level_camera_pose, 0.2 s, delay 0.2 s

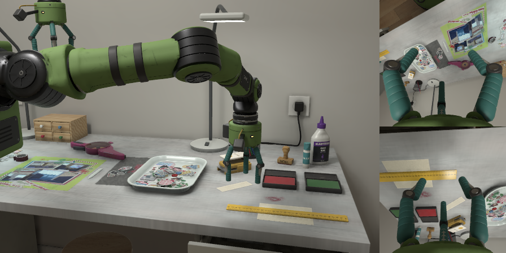R 140 365 954, 0 100 0, -96 0 -27, 73. L -391 55 1121, 0 100 0, -99 0 15, 102. Camera 464, 0 23 97, 100 1 0
R535591488500600500404500473073 L402514530500600500401500515102

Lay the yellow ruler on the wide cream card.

done
